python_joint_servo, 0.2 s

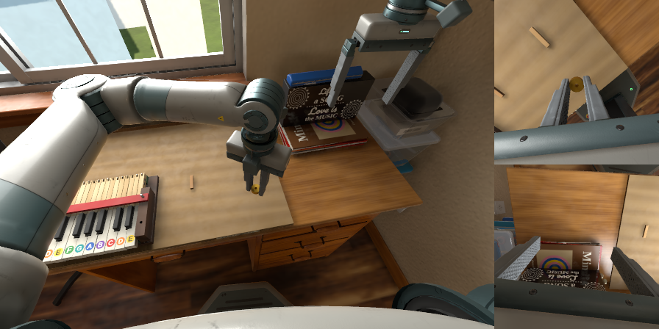R joints 109 55 -88 112 -73 102 -121, 527 -311 281, 0 0 -100, 0 100 0, 128. L joints 83 8 -84 120 -94 98 82, 409 -54 104, 0 0 -100, -49 -87 0, 25. Torso joints 648. Base. Camera 130 -9 575, 61 -5 -79, -8 -100 0
right.servo_j([1.907, 0.963, -1.541, 1.955, -1.275, 1.778, -2.115])
right.gripper.move(0.128)
left.servo_j([1.440, 0.148, -1.467, 2.100, -1.643, 1.709, 1.423])
left.gripper.move(0.025)
torso.move(0.648)
base.move(0.000, 0.000, 0.000)

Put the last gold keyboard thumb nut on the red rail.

right.servo_j([1.907, 0.961, -1.541, 1.955, -1.275, 1.778, -2.114])
left.servo_j([1.462, 0.217, -1.431, 2.156, -1.596, 1.727, 1.561])
left.gripper.move(0.014)
